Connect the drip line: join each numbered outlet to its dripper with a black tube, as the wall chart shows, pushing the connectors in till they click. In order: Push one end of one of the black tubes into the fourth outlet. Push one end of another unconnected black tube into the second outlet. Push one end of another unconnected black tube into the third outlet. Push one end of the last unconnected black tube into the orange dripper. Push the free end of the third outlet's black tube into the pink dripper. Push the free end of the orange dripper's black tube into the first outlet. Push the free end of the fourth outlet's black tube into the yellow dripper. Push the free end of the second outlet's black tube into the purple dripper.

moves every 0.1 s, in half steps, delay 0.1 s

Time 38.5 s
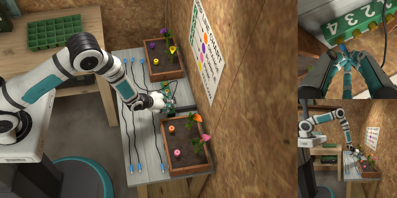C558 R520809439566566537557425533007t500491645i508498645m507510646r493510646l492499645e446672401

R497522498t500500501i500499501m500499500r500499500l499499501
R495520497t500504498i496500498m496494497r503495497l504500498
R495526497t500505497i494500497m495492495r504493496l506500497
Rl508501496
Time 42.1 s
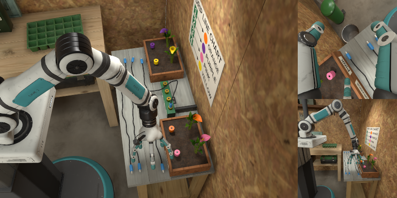C558 R499799366506582443493557582158t500413647i583473647m551571647r449571647l416473647e443658387

R521532471462480519500t500498500
R523536479462480519500t500499499
R520532487467484515500
R511516493481492507500
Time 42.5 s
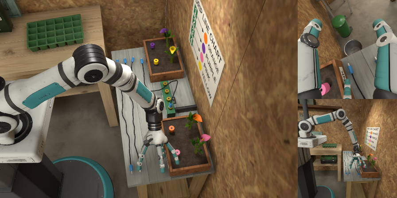C558 R504806360505564424472574561158t500410647i586472647m553573647r447573647l414472647e451675392

hold
R497498498
hold
hold
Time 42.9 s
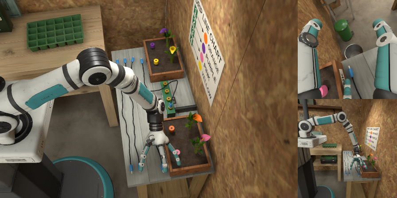C558 R505807359505560420470577556158t500410646i586472647m553573647r447573647l414472647e452681393

R505514492492498497500
R511530486486496496500
R509534489
R505528496
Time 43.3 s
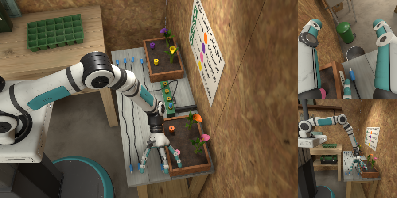C558 R506811358507555417470581551158t500410646i586472647m553573647r447573647l414472647e454686394

R501522498
R498516499
R488508497r499499499
R479502496498500499500t500502500i498501500m499498500r500499499l502501500
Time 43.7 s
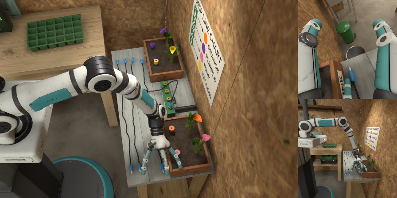C558 R507816358508555417470581551158t500410646i586472647m553573647r448572648l414472647e455692394

R474502500492498497500t500505500i495501500m497496500r503498499l505502500
R476504509486496496500t500504502i495502502m497495502r503498502l505502502
R476506511483496497500t500509502i488504503m493490503r507492503l511504503
R475506510483498497500t500509502i487504503m492489503r508491503l513504503
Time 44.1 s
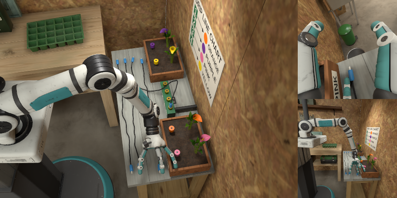C558 R502816359511549414471585545154t500414647i581474647m550569648r449566648l419474648e454693397

R472508504489506495500t500513502i482506503m489485503r512488502l518506503
R473510502497512493500t500507501i490503501m494491501r507493501l510503501
R477508502498510499500t500508501i490503501m493491501r507491501l510503501
R483504501500506504500t500504499i496501499m497496499r503496499l504501499
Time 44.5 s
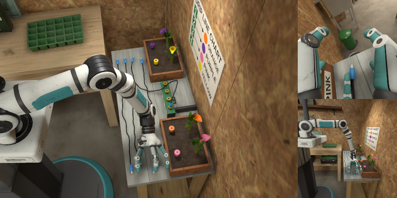C558 R497818360508543410477588541124t500427650i564479651m540555651r460555651l435479651e453697401

R488496500505506503500t500507499i492503499m495493499r505493499l508503499
R493488500511508497500t500508498i490503498m494492498r506492498l510503498
R496486500513510494500t500496497i512496496m508511496r491512496l488496496
R496488502511510493500t500497498i512496497m508510497r492511497l488496497
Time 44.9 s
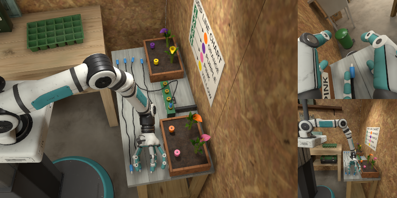C558 R495817361503548412478586546105t500436648i555482649m534547649r466547650l445482649e453696400

R497490505511510493500t500499499i509497498m506508498r494508498l491497498
R497490508513510494500t500507500i498501499m498498499r501498499l502501499
R497490508514510492500t500510500i492503499m495493499r505493499l508503499
R497492508511510493500t500511500i490503500m494491500r506492500l510503500
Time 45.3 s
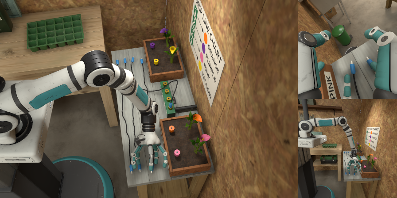C558 R494816363499555417486582555119t500435647i565479647m540555647r459556647l435479647e453690399

R500494512513510494500i489504500m493491500r506492500l511503500
R499496513513510494500t500504500i489504500m493491500r506491500l511503500
R498498515513510494500t500502500i489504500m493491500r507491500l511504500
R498500518511510493500t500503500i489503500m493490500r507491500l511504500
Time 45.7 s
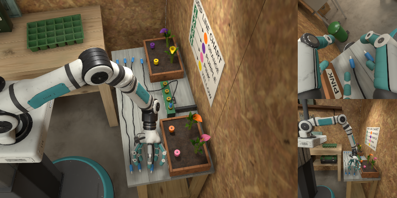C558 R494815366496563422494578563096t500444647i552483647m532545647r466546647l448483647e452686398

R499502521511510493500t500506500i489503500m493490500r507491500l511504500
R501504522513510494500t500509500i488503500m493490500r507490500l512504500
R500504523514510492500t500511500i488504500m493490500r507490500l512504500
R500504523511508493500t500511500i494502500m497496500r507490500l507502500
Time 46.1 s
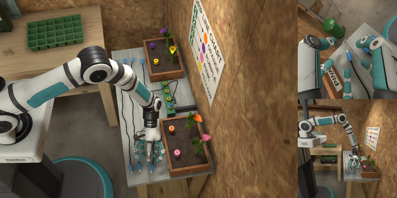C558 R494817371494570429503571570073t500452647i539487647m525534647r474535647l460487647e452684398

R499502513508506495500t500511500i495502500m497496500r503495500l505501500
Rt500502499m498498499r502498499l502501499
R498498499t500506498i489504497m493490497r506492497l511503497
Rt500502500i499500500m499499500r501498500l502501500
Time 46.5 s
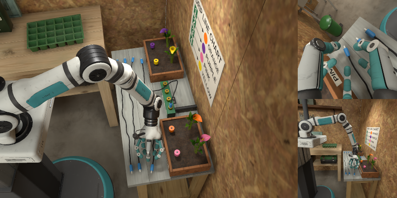C558 R495817374494573432508568573057t500461646i533489647m521529646r479529647l467489646e451683398

Rt500504500i500500501m500500501
Rt500503501i503499501
R501508487t500503499i495502498m497496498r503496498l504501498
R507524466500502500500t500501500i501500500m500501500r500501500l499500500
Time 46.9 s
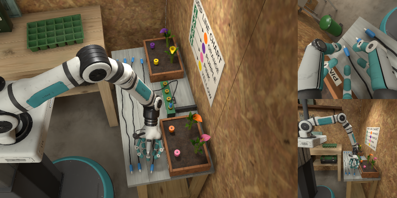C558 R495817374494573432508568573051t500466646i531490647m520527647r480526647l469490646e451683398

R511536452502504501500m500501500
R512540451502504501500i503499501m502502501
R510536461
R503530480
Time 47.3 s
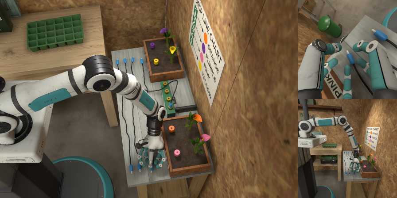C558 R497825365491573433509568573051t500466646i531490646m519527646r481527647l469490646e455689393

R498520496t500502500i497501500m498497500r502497500l503501500
R497510501t500506500i493502500m496495500r504494500l506502500
R498508499t500509500i490503500m494493500r506493500l509503500
R498506496t500511500i489504500m493492500r507492500l511503500
